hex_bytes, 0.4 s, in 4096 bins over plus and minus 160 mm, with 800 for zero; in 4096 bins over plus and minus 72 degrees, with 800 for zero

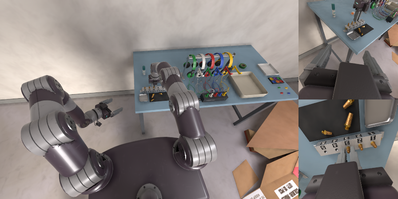R 40 783 635, -2 99 10, -100 -1 -8, 14. L -225 694 397, 58 45 68, 75 3 -66, 94. Camera 842, 0 84 54, 100 0 0

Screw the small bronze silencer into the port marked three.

7FE807801800800AAAFF4800800800800800800000
